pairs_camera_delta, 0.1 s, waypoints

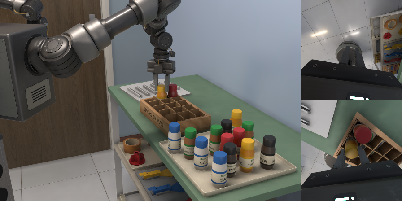R 47 -53 1467, 2 93 36, 93 11 -34, 36. L -516 -156 1646, 2 93 37, 99 4 -15, 16. Base. Camera 1375, -2 -93 -36

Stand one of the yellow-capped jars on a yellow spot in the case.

R: position x=+0 y=+5 z=+2 rotation rx=-0.1 ry=+0.0 rz=+0.0 grip=-5 | L: position x=+0 y=+0 z=+0 rotation rx=-0.2 ry=+0.2 rz=+0.1 | base forward=+0 left=+0 turn_left=+0.1
